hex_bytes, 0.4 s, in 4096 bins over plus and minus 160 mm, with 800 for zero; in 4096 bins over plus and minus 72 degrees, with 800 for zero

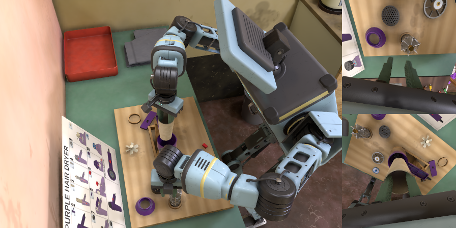R -15 886 719, -1 100 1, -84 -1 54, 30. L -3 1022 504, 1 100 -1, 100 -1 -4, 27. Base. Camera 1183, 0 76 64, 100 0 0

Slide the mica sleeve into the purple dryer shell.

8137CE978800800800B388047FB7FD800800800C00800800800
